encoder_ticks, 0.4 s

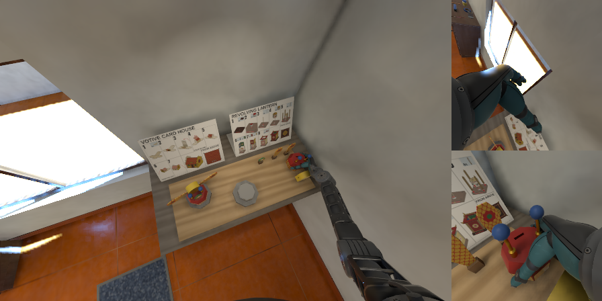R joints 1 27 7 57 69 -20 11, 522 -508 52, 46 47 -75, 66 -75 -7, 96, tips 15 -17 121, 21 110 122, 4 108 125, -12 109 121. L joints 31 109 17 135 -90 88 -32, 406 346 780, 77 -34 -54, -20 -93 31, 96, tips 15 12 123, 21 -106 124, 4 -106 125, -13 -107 122. Torso joints 563. Base. Head -9 63. Camera 222 -9 927, 45 -7 -89, -15 -99 0
2061,2355,2127,2693,2830,1818,2173,96,15,-17,121,21,110,122,4,108,125,-12,109,121,2405,3288,2241,3581,1029,3055,1687,96,15,12,123,21,-106,124,4,-106,125,-13,-107,122,563,0,0,2048,1951,2765

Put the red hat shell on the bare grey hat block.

2061,2355,2127,2693,2830,1817,2173,92,15,-3,125,21,103,125,4,105,126,-12,104,121,2405,3288,2241,3581,1029,3055,1687,96,15,12,123,21,-106,124,4,-106,125,-13,-107,122,563,0,0,2048,1952,2765
